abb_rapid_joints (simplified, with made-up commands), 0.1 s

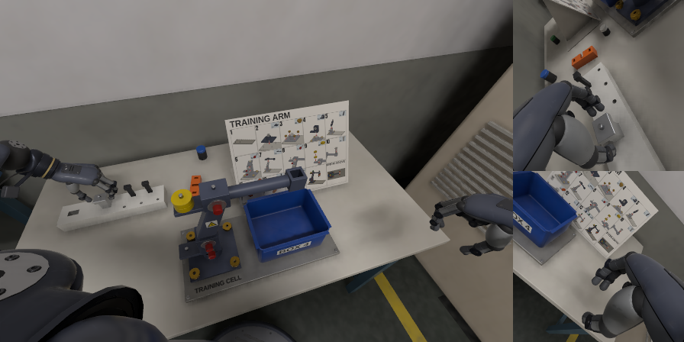R joints 88 85 -89 126 93 -53 -5, 431 -280 242, 0 0 -100, 71 71 0, 41, tips 15 18 124, 23 75 125, 6 75 126, -10 40 66, -21 39 60. L joints 49 94 -87 68 152 -63 -108, 329 620 89, 0 0 -100, -59 81 0, 51, tips 15 -14 124, 24 -80 126, 6 -80 125, -10 -40 66, -21 -39 59. Torso joints 700. Base. Head 19 48. Camera 124 26 649, 63 22 -75, 33 -94 0
T_ROB_R: MoveAbsJ [88.0,84.9,-88.6,125.7,92.7,-52.6,-5.5], v10, fine, tool0;
T_ROB_R: g_MoveTo 41.3;
T_ROB_R: Set_thumb [15.2,18.3,124.5];
T_ROB_R: Set_index [23.4,74.5,125.3];
T_ROB_R: Set_middle [5.9,74.6,125.7];
T_ROB_R: Set_ring [-9.8,40.3,66.2];
T_ROB_R: Set_little [-21.5,39.0,59.6];
T_ROB_L: MoveAbsJ [49.4,94.5,-86.6,67.7,151.5,-62.5,-108.3], v10, fine, tool0;
T_ROB_L: g_MoveTo 51.1;
T_ROB_L: Set_thumb [15.2,-13.8,124.5];
T_ROB_L: Set_index [23.6,-80.1,125.6];
T_ROB_L: Set_middle [6.5,-79.8,125.3];
T_ROB_L: Set_ring [-9.8,-39.9,66.4];
T_ROB_L: Set_little [-21.5,-39.4,59.2];
Set_torso [700.1];
Set_base [0.0,0.0,0.0];
Set_head [19.3,48.4];

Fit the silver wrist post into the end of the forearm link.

T_ROB_R: g_MoveTo 41.1;
T_ROB_R: Set_thumb [15.9,18.2,124.4];
T_ROB_R: Set_middle [6.2,75.0,125.8];
T_ROB_R: Set_ring [-9.9,40.2,66.8];
T_ROB_R: Set_little [-21.3,39.1,59.7];
T_ROB_L: MoveAbsJ [49.4,94.7,-86.7,68.0,151.6,-62.3,-108.4], v20, fine, tool0;
T_ROB_L: g_MoveTo 50.0;
T_ROB_L: Set_thumb [15.2,-16.2,124.5];
T_ROB_L: Set_index [23.6,-78.1,125.6];
T_ROB_L: Set_middle [6.5,-77.8,125.3];
T_ROB_L: Set_ring [-9.8,-40.0,66.6];
T_ROB_L: Set_little [-21.3,-39.4,58.9];
